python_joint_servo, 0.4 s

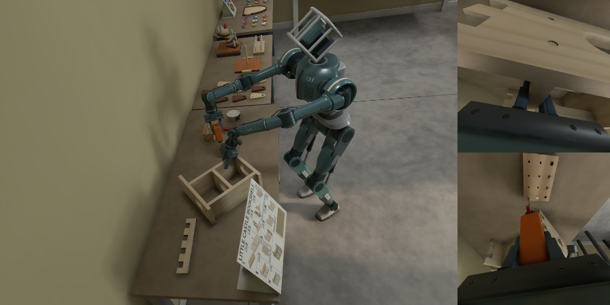R joints 76 17 -52 49 78 -89 -54, 640 -119 205, 9 43 -90, -98 19 0, 42. L joints 90 0 -120 43 84 -54 -115, 695 66 106, 49 10 -86, -20 98 0, 18. Torso joints 414. Base. Camera 987 1311 1386, -19 -71 -68, -90 41 -17
right.servo_j([1.321, 0.297, -0.902, 0.852, 1.353, -1.562, -0.937])
right.gripper.move(0.042)
left.servo_j([1.575, -0.006, -2.098, 0.750, 1.473, -0.937, -2.010])
left.gripper.move(0.018)
torso.move(0.414)
base.move(0.000, 0.000, 0.000)

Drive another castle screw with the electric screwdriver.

right.servo_j([1.344, 0.296, -0.894, 0.855, 1.359, -1.591, -0.922])
right.gripper.move(0.032)
left.servo_j([1.579, -0.002, -2.099, 0.758, 1.471, -0.939, -2.000])
left.gripper.move(0.000)
